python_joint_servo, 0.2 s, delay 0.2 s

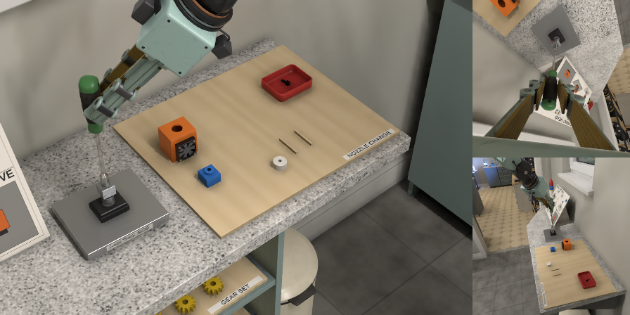R joints 50 38 93 21 10 -25, 711 -779 269, 46 -45 -77, 69 72 -1, 32. Torso joints 146. Base. Camera 1123 78 1053, -44 -56 -70, -78 62 -1
arm.servo_j([0.872, 0.657, 1.625, 0.359, 0.175, -0.440])
arm.gripper.move(0.032)
torso.move(0.146)
base.move(0.000, 0.000, 0.000)

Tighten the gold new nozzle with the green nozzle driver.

arm.servo_j([0.901, 0.661, 1.620, 0.710, 0.222, -0.886])
arm.gripper.move(0.029)
